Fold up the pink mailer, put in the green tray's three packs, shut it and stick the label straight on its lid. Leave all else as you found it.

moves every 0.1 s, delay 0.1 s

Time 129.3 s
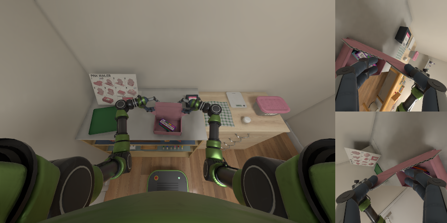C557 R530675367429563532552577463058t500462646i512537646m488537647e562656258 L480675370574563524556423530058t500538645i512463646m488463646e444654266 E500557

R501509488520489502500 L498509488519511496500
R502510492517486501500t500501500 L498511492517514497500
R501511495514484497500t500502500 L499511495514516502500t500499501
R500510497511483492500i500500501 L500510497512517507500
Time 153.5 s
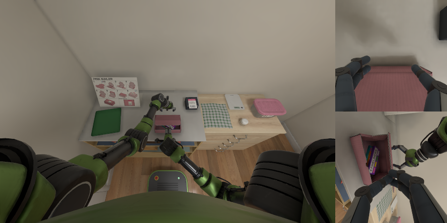C557 R504688327499547588500412547000t500495644i512503646m488504646e571657231 L503714387500597526600503491090t500554645i512447647m488447647e463641292 E500557

R500504512 L500530496495500500500
R499507518 L500533494
R498508520 L500527493497499500500
R498508517 L499516493
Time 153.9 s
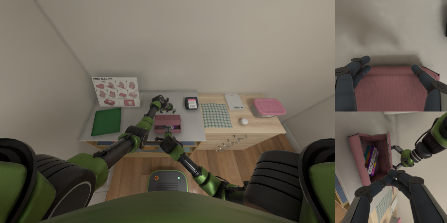C557 R504690331499547588500412547000t500495644i512503646m488504646e568657233 L503722386500598522600503491090t500554645i512447647m488447647e464638297 E500557

R499507512
R500506507 L500500497500500499500
R500505504
R500505502
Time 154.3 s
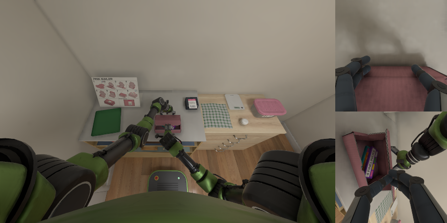C557 R504692336499547588500412547000t500495644i512503646m488504646e566658234 L503726384500598521600502491090t500554645i512447647m488447647e464638297 E500557

R500506501 L500499499
R500508501
R500510500t500503499i500495499m500497499
R500513499 Lm500500499
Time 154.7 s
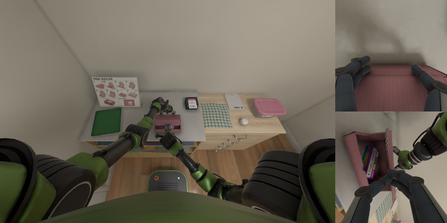C557 R504694337499547588500412547000t500494645i512502646m488504646e565658235 L503726385500598521600502491090t500554645i512447647m488447647e464638298 E500557

R500515499i500496499
R500517500i500498499 Lt500501500
R500519502t500505498m500497499
R500520504t500504498i500497499m500498499
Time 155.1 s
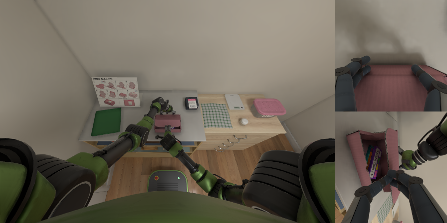C557 R504699336499547588500412547000t500494645i512501646m488503646e566658234 L503726385500598521600502491089t500554645i512447647m488447646e464638298 E500557

R500521507 Lm500499500
R500520509
R500519511
R500518513
